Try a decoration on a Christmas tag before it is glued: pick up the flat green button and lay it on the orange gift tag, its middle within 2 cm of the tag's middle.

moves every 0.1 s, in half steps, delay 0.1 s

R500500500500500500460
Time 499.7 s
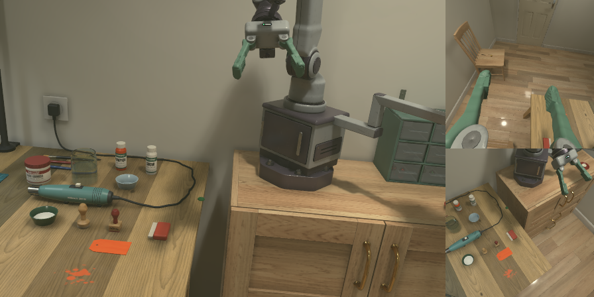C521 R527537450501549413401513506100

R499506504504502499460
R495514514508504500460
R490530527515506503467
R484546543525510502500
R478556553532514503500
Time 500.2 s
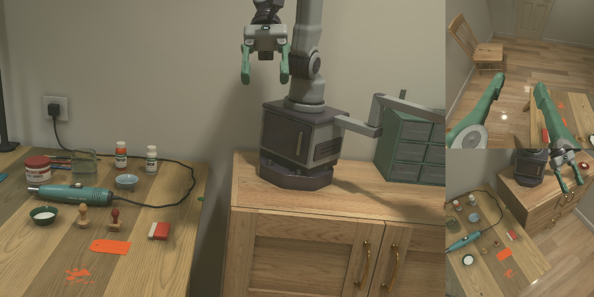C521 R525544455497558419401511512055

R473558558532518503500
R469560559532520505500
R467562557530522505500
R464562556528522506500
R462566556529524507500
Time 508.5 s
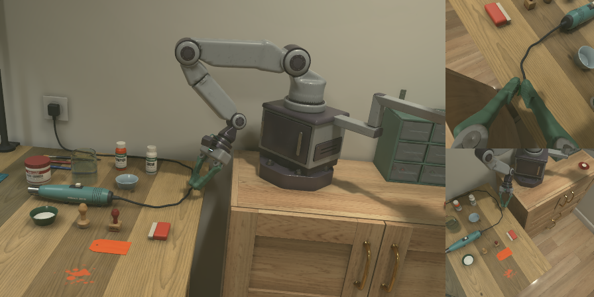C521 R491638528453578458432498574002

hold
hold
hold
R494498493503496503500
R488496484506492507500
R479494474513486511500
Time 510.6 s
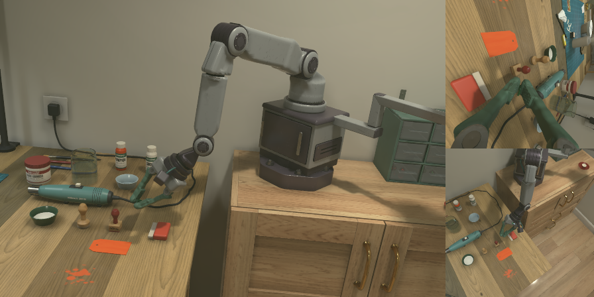C521 R457631482431573495438445556002

R448526430475522498500
R455548441475518498500
R469558466484510500500
R485556489492504500500
R494542501
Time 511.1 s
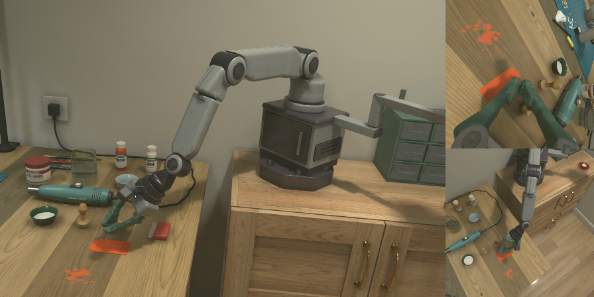C521 R446639464432573492449460576002

R499524502
R499510502
R499504502
hold
hold
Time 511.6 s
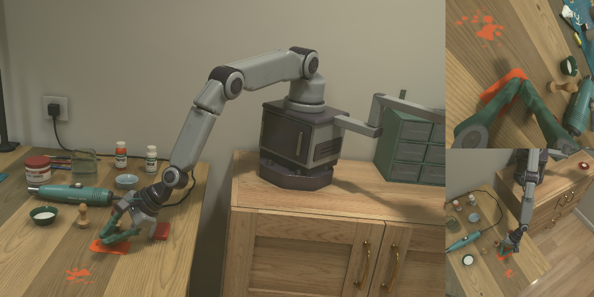C521 R445646464432573492449461577002

R500500500500500500510
R500500500500500500503
hold
R505504497500500500500
R504498493
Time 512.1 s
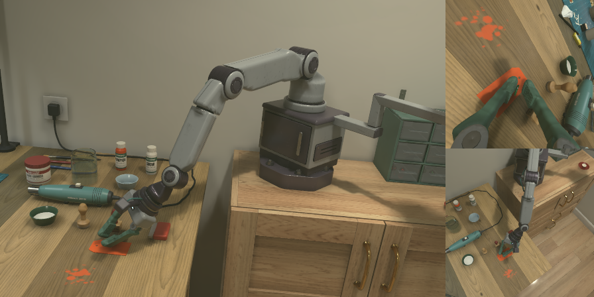C521 R445645464432573492449461577008

R508498490
R509498486
R510498483
R510496483
R509488487
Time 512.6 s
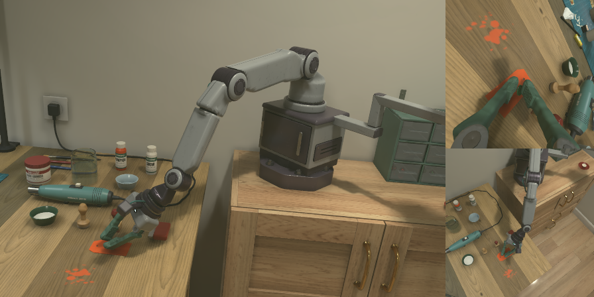C521 R447645461432572492449461577008

R506474492500498500540
R511452495502498500540
R520432497506498499539
R528424504506498501500
R529426509506498501500
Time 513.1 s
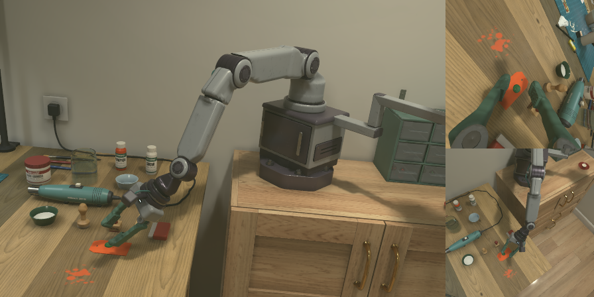C521 R450635459432573492448460575047

R521444509506498499500
R514464507
R507484504
hold
hold
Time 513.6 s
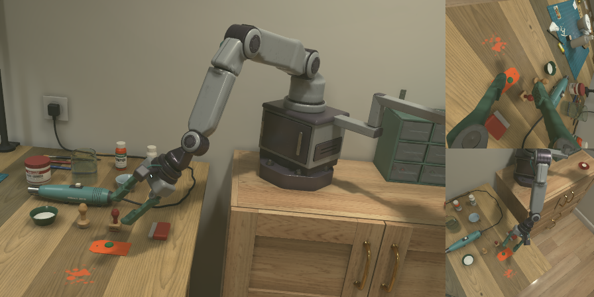C521 R456622461432573494447457573050

hold
hold
hold
hold
hold
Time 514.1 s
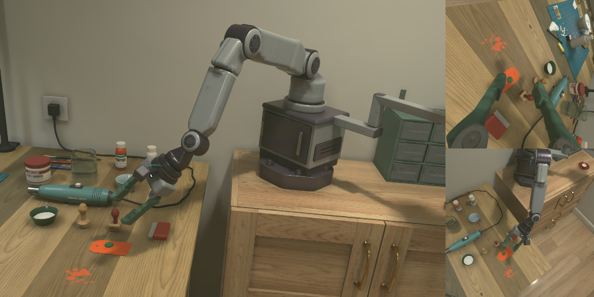C521 R455623461432573494447457573050

hold
hold
hold
hold
hold
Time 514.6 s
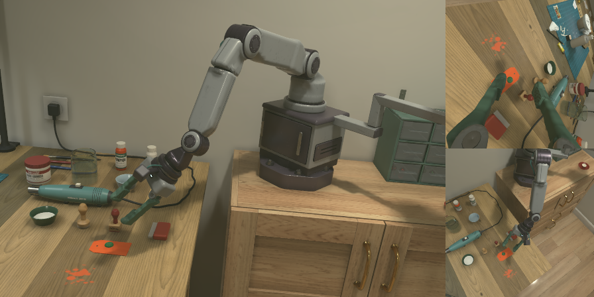C521 R455623461432573494447457573050

done
